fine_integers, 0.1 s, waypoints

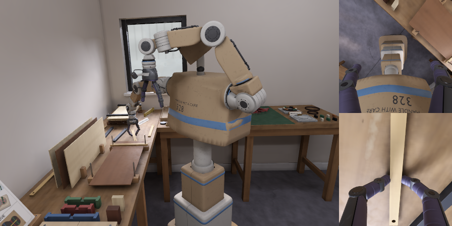R 6 -770 16, 0 0 -100, 91 -41 0, 17, tips 0 -17 146, 0 17 147. L 279 -52 465, 0 0 -100, 0 -100 0, 126, tips 0 75 146, 0 -74 147. Base. Camera 793 728 688, -59 -75 -29, -78 63 -5
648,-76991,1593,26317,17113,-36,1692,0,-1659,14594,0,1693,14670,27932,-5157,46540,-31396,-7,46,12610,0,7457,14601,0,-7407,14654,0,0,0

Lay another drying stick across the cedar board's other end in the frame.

569,-77050,1928,26285,17134,-54,83,0,984,13150,0,-2150,12325,27946,-5122,46552,-31405,-6,31,12610,0,7457,14601,0,-7407,14654,-13,12,3
